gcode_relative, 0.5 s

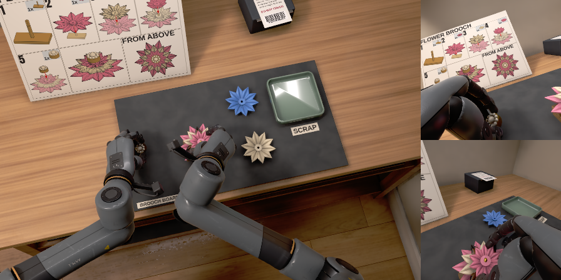R 547 -56 67, 34 31 -89, 58 -81 -6, 26, tips 17 16 124, 26 75 125, 6 44 69, -13 40 61. L 558 98 44, 35 -30 -89, -93 -23 -29, 19, tips 16 -28 124, 25 -64 125, 6 -63 124, -13 -41 61. Camera 128 -9 1280, 33 -5 -94, -12 -99 1

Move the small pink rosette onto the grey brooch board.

T1 G91 G1 X3.6 Y0.0 Z21.8 A0.0 B0.0 C0.0 S11.1
T1 M100 (middle) 0.0 0.0 -1.6
T1 M100 (ring) 0.0 0.5 -1.0
T2 G91 G1 X0.0 Y0.0 Z0.0 A0.0 B0.0 C0.0 S3.6
